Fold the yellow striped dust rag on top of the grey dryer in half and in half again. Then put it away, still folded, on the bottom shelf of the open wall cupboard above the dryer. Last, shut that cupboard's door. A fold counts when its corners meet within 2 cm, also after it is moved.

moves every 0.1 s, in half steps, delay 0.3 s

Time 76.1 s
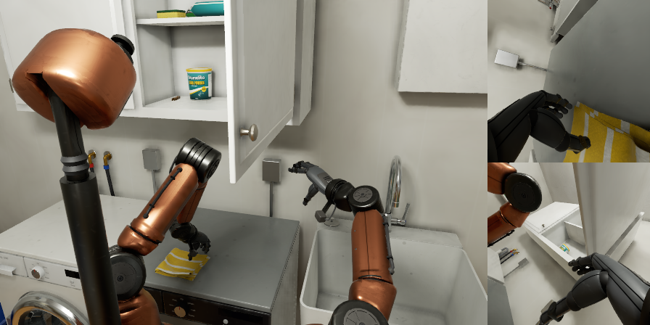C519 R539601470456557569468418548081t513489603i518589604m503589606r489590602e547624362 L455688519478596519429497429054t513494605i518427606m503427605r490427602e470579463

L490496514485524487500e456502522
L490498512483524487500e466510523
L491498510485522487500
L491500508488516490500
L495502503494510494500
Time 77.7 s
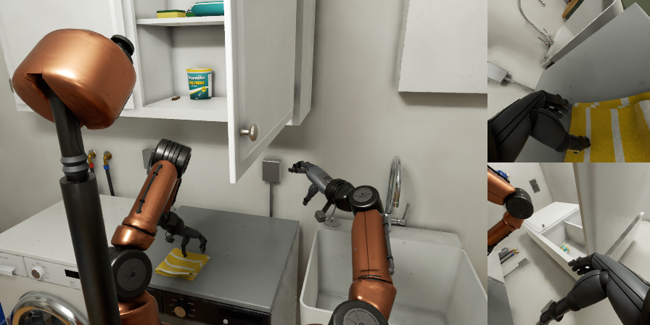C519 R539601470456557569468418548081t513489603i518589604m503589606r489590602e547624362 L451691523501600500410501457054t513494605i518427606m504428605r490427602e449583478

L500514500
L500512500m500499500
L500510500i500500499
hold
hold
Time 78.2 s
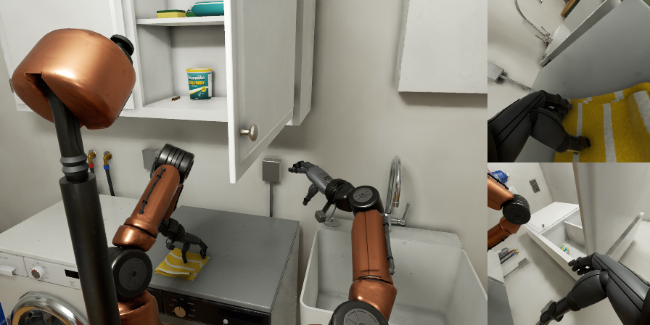C519 R539601470456557569468418548081t513489603i518589604m503589606r489590602e547624362 L451697523501600501410501457054t512495604i518427605m504428605r490427602e450588482

Lt500499500
Lm499499501
hold
L498508499499500502500i500501501
Lt500497500i500504501m500502501r500502500
Lt500494500i500506500m500505500r500505500
Li500505500
Lt500495500i500505500m500505500r500505500
Lt500495500i500505500m500505500r500505500
Li500505500m500505500r500505500
Lt500496500i500505500m500505500r500505500
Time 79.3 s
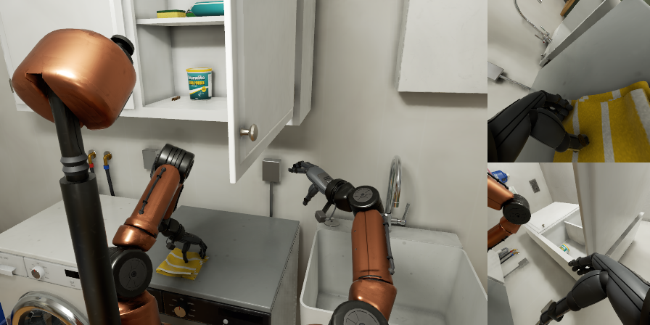C519 R539601470456557569468418548081t513489603i518589604m503589606r489590602e547624362 L451696523501600501410501457047t512491604i518431605m503431605r490431602e450588482

Lt500496500i500505500m500504500r500505500
L500508500t500496500i500505500m500504500r500506500
Lt500495500i500505500m500504500r500506500
Lt500501500i500505500m500504501r500506500
Li500505500m500504501r500506500
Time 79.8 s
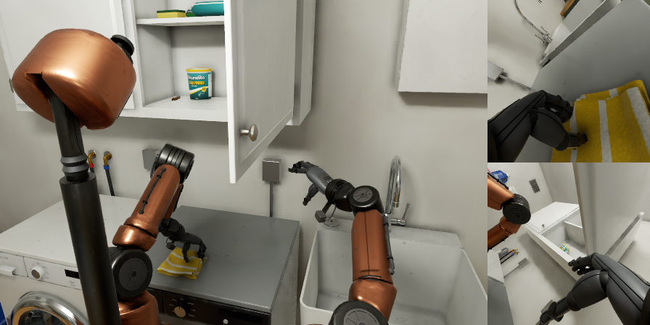C519 R539601470456557569468418548081t513489603i518589604m503589606r489590602e547624362 L451696523501600501410501457037t512487604i517436605m503438605r490439602e450588482

Li500505500m500504500r500506500
Li500505500m500505500r500506500
Li500505500m500505500r500506500
Li500505500m500504500r500506500
Li500505500m500504500r500506499
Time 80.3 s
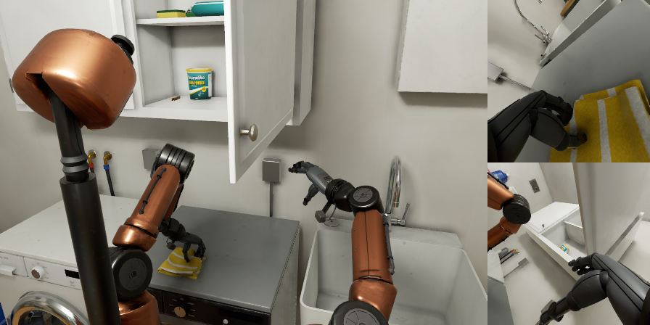C519 R539601470456557569468418548081t513489603i518589604m503589606r489590602e547624362 L452696524501600501410501457030t512487604i517443605m503444605r490449603e450588482

Li500505500m500504500r500506499
Li500505500m500504501r500506500
Li500505500m500504501r500505500
Li500506500m500504500
Li500506500m500505500
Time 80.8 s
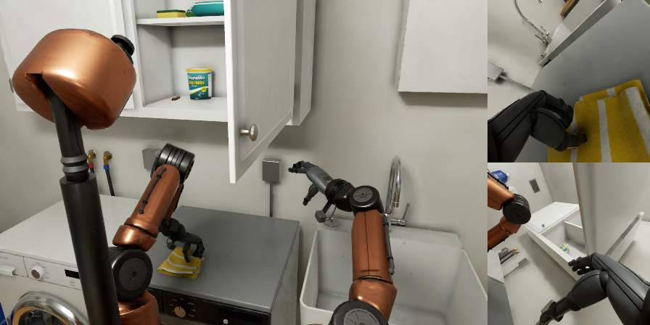C519 R539601470456557569468418548081t513489603i518589604m503589606r489590602e547624362 L452696524501600501410501457024t512487604i517449605m503451605r490458602e450588482

Li501506499m500504500
Li501506498m500504500
Li500505498m500504500
Lt501490499i499501500m500499500
Lt501484498i499503499m500500499
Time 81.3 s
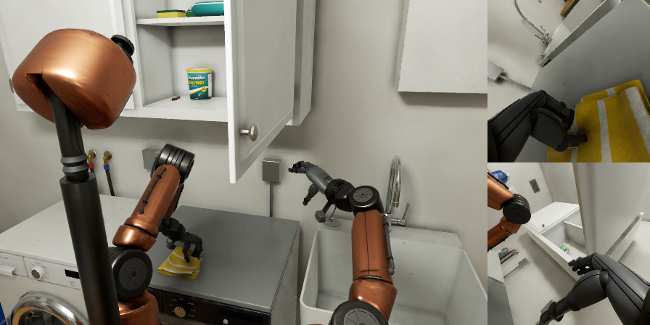C519 R539601470456557569468418548081t513489603i518589604m503589606r489590602e547624362 L452696524501600501410501457016t512487604i518458605m504459605r489462602e450588482

L498508499498500501500t502480497i499506498m500501499
L498508499t502483496i499507497m500503499
Lm500504500
Lt502486496i500508496m500504499
Lt502485496m500504499
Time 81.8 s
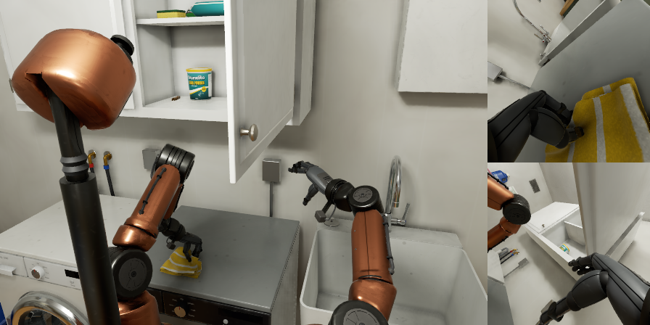C519 R539601470456557569468418548081t513489603i518589604m503589606r489590602e547624362 L451697524500600500410500457004t512478604i517461604m504460604r489462602e451588482

Lm501504499
Lt501484496
hold
Li497507497
R500498500 L499506498m500504498
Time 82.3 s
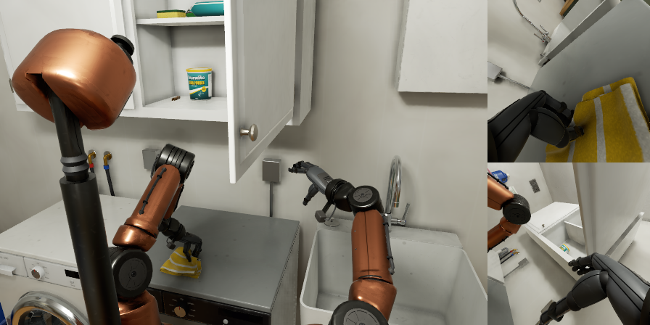C519 R539601470456557569468418548081t513489603i518589604m503589606r489590602e547624362 L451697524500600500410500457003t513478604i519462604m504462604r489462602e451588482

R500490500e499482502 L499498498e501484498
R498480501e499470502 L500484500t502484496i499508496e501472498
R498470499e500460500 L500470500e499460498
R501460498e499454502 L498460499e497452495
R501450498e497446503 L498452499e497444491
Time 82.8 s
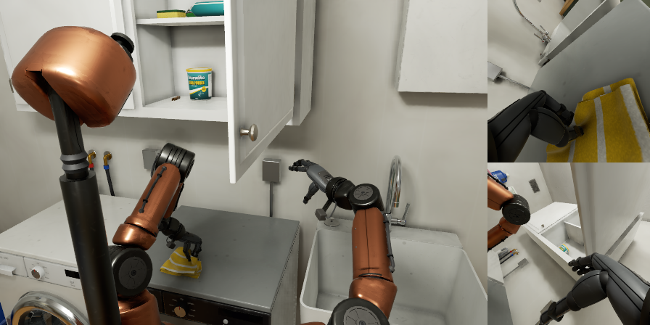C519 R539599470456557569468418548081t513489603i518589604m503589606r489590602e547623362 L451695523500600499410500457002t512477604i516462604m504462605r489462602e451588482

R498454499e497448503 L500454500e497444491
R498460499e499452502 L500460500e498448493
R500462500e499454502 L500462500e497450495
R500462500e499454502 L500462500e497450495
R500464500e499456502 L500462500e499452496
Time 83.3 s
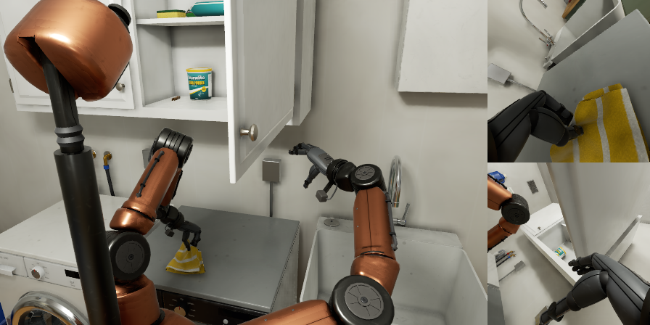C519 R539587470456558569468418548081t513489603i518589604m503589606r489590602e547612362 L451683523500600499410500457002t512477604i515461604m504462605r489462602e450576481

R499462498e500454500 L500462500e499452496
R501460498e500452500 L500460500e500450494
R500462500e499454502 L500462500e499452496
R498462499e499454502 L499462498e499452496
R498460499e499452502 L498462499e497450495
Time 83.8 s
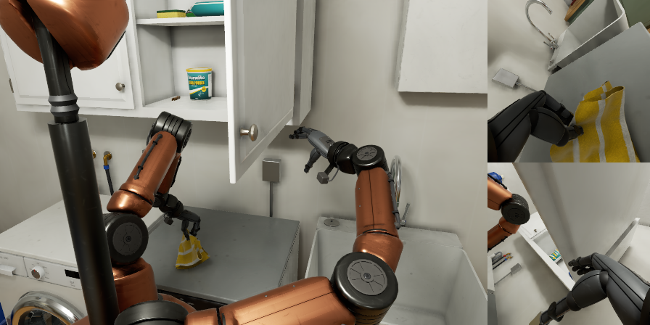C519 R539575470456557569468418548081t513489603i518589604m503589606r489590602e547601362 L451672524500600499410500457002t512477604i515461604m504462605r489462602e450565481

R500460500e499452502 L500460500e497450495
R500462500e499454502 L500462500e499452496
R501464498e500456500 L500464500e499454496
R501464498e500456500 L500464500e499454496
R498462499e499454502 L500460500e499450496
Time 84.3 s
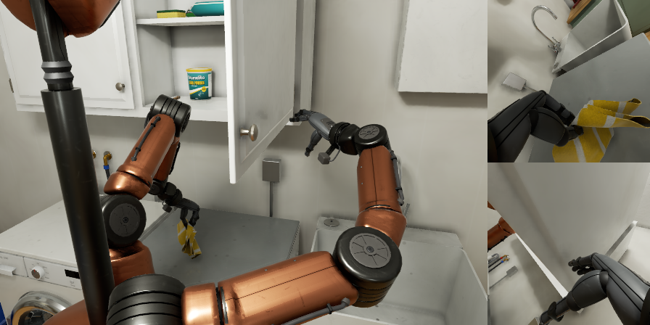C519 R539564470456558569468418548081t513489603i518589604m503589606r489590602e546589362 L451661523500600499410500457002t512477604i515461604m504462605r489462602e450554481

R498460499e499452502 L498460499e499450496
R498462499e500452500 L498464499e499452496
R500470500e500458500 L500470500e501458498
R501480498e500468500 L500480500e502466501
R501490498 L501490498
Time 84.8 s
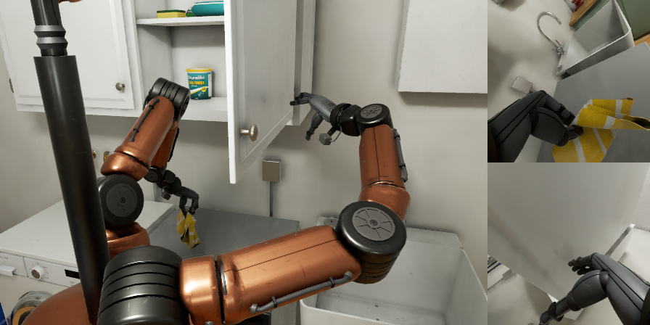C519 R539553470456557569468418548081t513489603i518589604m503589606r489590602e547578362 L451650524500600499410500457002t512477604i515461604m504462605r490462602e450543481

R498498499
hold
hold
L498502499
hold
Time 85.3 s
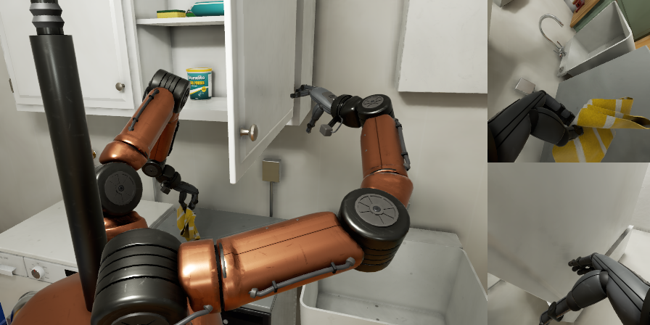C519 R539549470456557569468418548081t513489603i518589604m503589606r489590602e547573362 L451646523500600499410500457002t512477604i515461604m504462605r490462602e451537482

hold
hold
hold
hold
hold
hold
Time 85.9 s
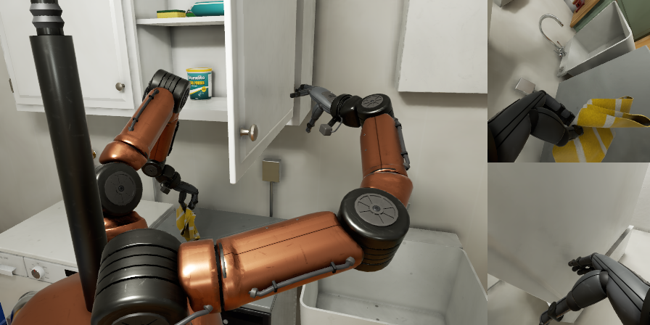C519 R539549470456557569468418548081t513489603i518589604m503589606r489590602e547572362 L451646523500600499410500457002t512477604i515461604m504462605r490462602e451537482

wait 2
L505480506502492499500
L509456513505484497500
L513430519506476495500
L518412522506468494500
L520404525509466492500
L519404527509466492500e468428434
L519404527507466492500
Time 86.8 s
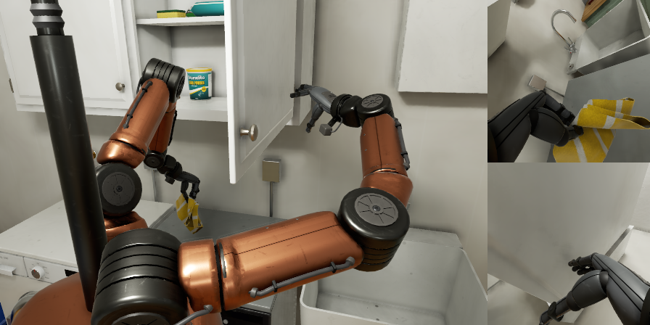C519 R539549470456557569468418548081t513489603i518589604m503589606r489590602e547572362 L454634527502600503417503445002t512477604i515461604m504462605r490462602e449530477

L521406527506466494500
L519406527508466494500
L519408527508466494500
L515428519506474494500
L510448514506482495500
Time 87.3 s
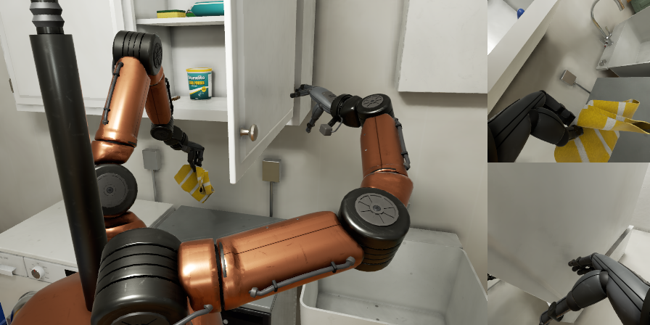C519 R539549470456557569468418548081t513489603i518589604m503589606r489590602e547572362 L460607535506599512439513422002t512477604i515461604m504462605r490462602e440512460

L509460511503484497500e472490481
L512464510503484497500e503490478
L514460508503486497500e540488470
L515454507502490499500e577488461
L515444507502492499500e595494456
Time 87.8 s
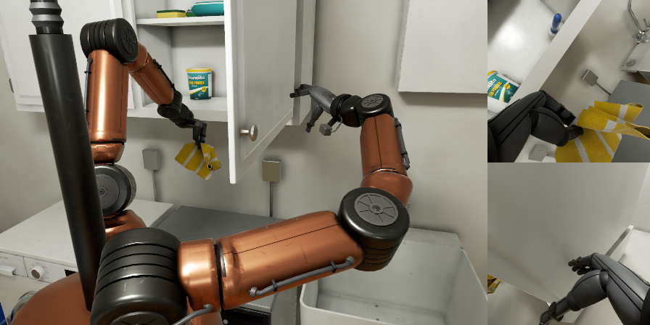C519 R539549470456558569468418548081t513489603i518589604m503589606r489590602e547572362 L463589540507598518457519412002t512477604i515461604m504462605r490462602e427506451

L519432508502492499500e604502452
L522416509502492499500e608510453
L524406511502490499500e600520461
L526406516502490499500
L526420531501492498500
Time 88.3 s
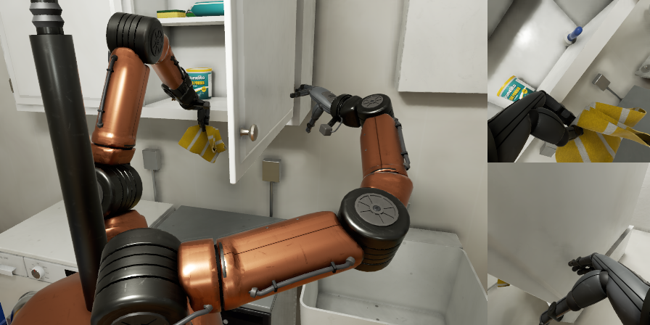C519 R539549470456557569468418548081t513489603i518589604m503589606r489590602e547572362 L467572542507597521466522409002t512477604i515461604m504462605r490462602e445504442

L525446549501494498500
L522472565
L520486573
L518494570505500497500
L518498566516500494500
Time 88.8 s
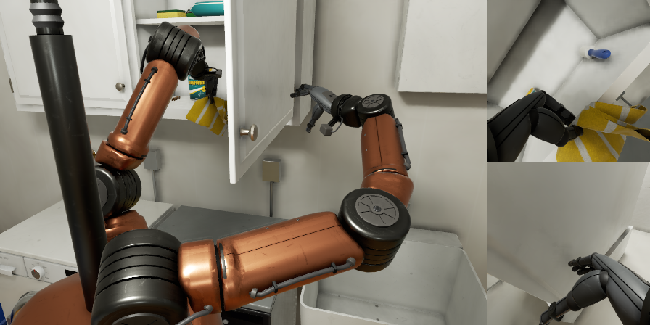C519 R539549470456557569468418548081t513489603i518589604m503589606r489590602e547572362 L475552551506597523473524407002t512477604i515461604m504462605r490462602e465511440

L517502562525500493500
L517504560528500492500
L517508560525500493500
L516512557521500494500
L515516553518500495500
